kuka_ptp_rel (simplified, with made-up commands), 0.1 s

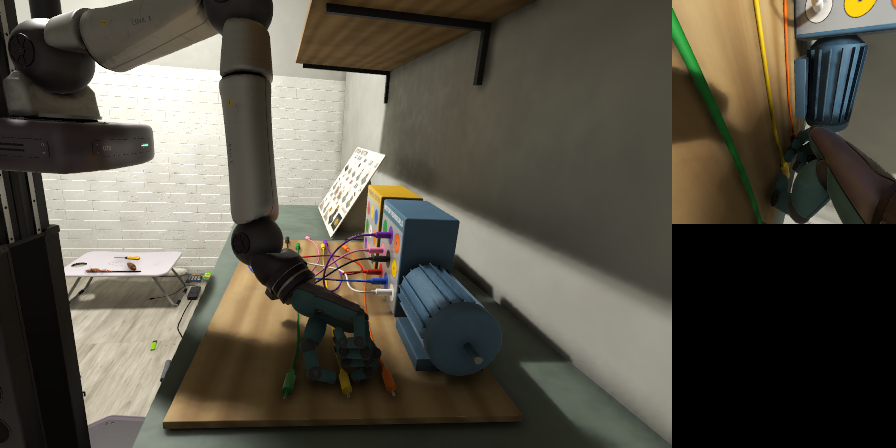R joints 11 77 -12 92 14 -44 -51, 583 -267 834, 15 -73 -67, 98 20 0, 9, tips 17 30 106, 18 64 108, 6 43 74, -10 40 66, -21 39 59. Torso joints 827. Base. Camera 557 -652 1154, 0 97 -26, 100 1 6

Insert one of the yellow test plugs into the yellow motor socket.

GRIP(1.6)
